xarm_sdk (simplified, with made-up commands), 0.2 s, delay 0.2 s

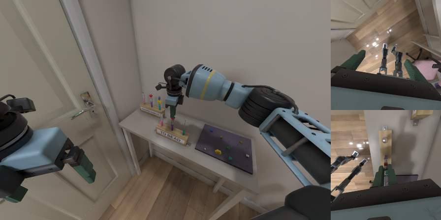R 616 -174 978, 0 0 -100, 84 -55 0, 11. L 329 160 1097, 0 0 -100, 0 -100 0, 110. Base. Camera 193 -22 1338, 78 -20 -60, -25 -97 0
right.set_servo_cartesian([616.0, -174.2, 978.3, 180.0, 0.1, 56.7])
right.set_gripper_position(86)
left.set_servo_cartesian([329.1, 159.7, 1097.2, 180.0, 0.0, 0.0])
left.set_gripper_position(850)
base.move(0.0, 0.0, 0.0)

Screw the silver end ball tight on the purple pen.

right.set_servo_cartesian([616.0, -174.4, 978.3, 180.0, 0.1, 56.7])
right.set_gripper_position(146)
